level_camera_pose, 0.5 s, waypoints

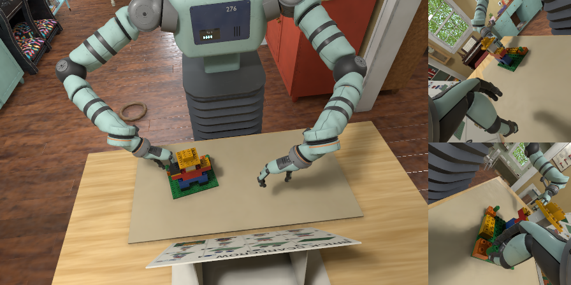R -219 755 570, 3 100 0, 99 -3 -10, 9, tips 13 26 104, 18 49 106, 4 46 104. L 127 699 461, 0 100 0, 100 0 8, 56, tips 13 -5 104, 18 -74 106, 3 -73 105. Base. Camera 1594, -6 75 66, 100 8 0
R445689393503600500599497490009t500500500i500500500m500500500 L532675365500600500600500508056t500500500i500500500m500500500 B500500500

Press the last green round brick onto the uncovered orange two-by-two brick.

R445689393503600500599497490000t502511497i499490496m500499500
